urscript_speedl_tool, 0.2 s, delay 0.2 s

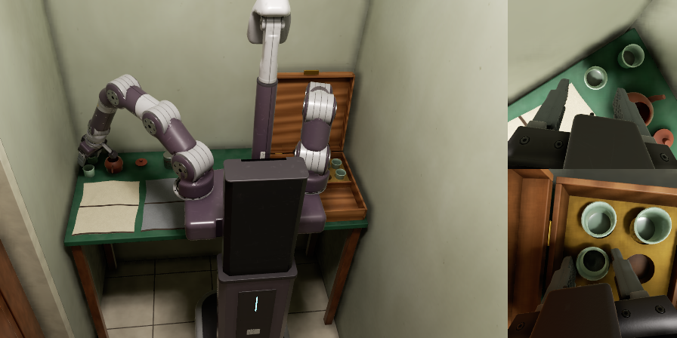R 374 1297 1539, 39 90 19, 42 1 -91, 51. L -581 1236 1428, -39 89 25, 57 1 82, 63. Base. Camera 1350, 4 66 75, 100 -6 0

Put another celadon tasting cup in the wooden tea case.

speedl(in_tool([0.040, -0.001, -0.088, 0.00, 0.00, 0.00]), a=5) # right
rq_move(100) # right
speedl(in_tool([0.005, 0.006, 0.032, -0.02, 0.02, -0.04]), a=5) # left
rq_move(92) # left
set_base([0.000, 0.000, 0.00])
